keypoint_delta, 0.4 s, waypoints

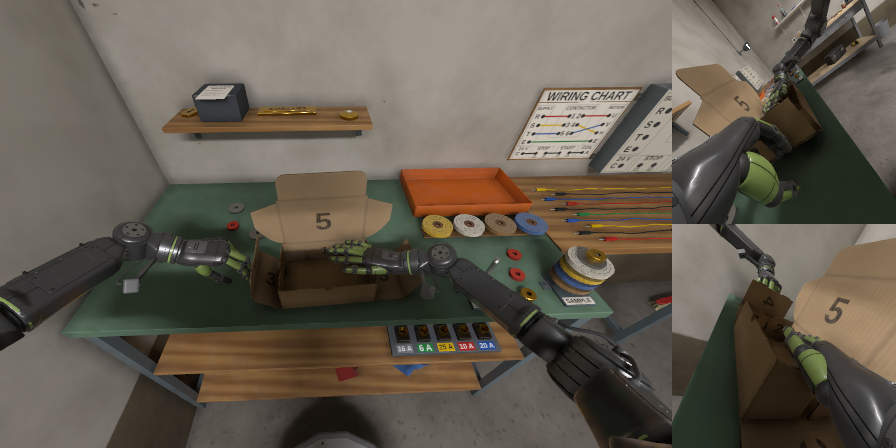R 57 585 393, -53 85 -1, -80 -49 35, 28, tips 56 104 74, 26 141 100, 4 153 102, -17 145 98, -40 126 80. L -244 530 366, 38 92 5, -91 38 -13, 36, tips 15 -21 124, 24 -72 125, 6 -72 126, -10 -40 66, -22 -39 59. Base. Camera 595, 0 69 72, 100 0 0

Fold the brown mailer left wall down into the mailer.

R503514500492495496500500495t495501500i500502497m500500500r499500501l498498504 L519500502547487507537468505t500500500i499501500m500500500r500500500l500500500 B500500500
